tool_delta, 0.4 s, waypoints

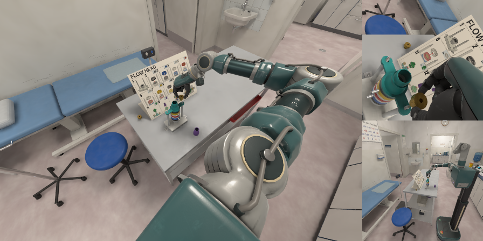R 0 458 470, -1 100 -1, -98 0 18, 11, tips 15 28 124, 16 65 125, 7 44 67, -10 42 59, -21 40 54. Base. Head -49 55. Camera 1513, 0 82 57, 100 0 0

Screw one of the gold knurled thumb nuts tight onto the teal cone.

R500495506500500500489t500504499i500496499m500500500r500501499l500500500
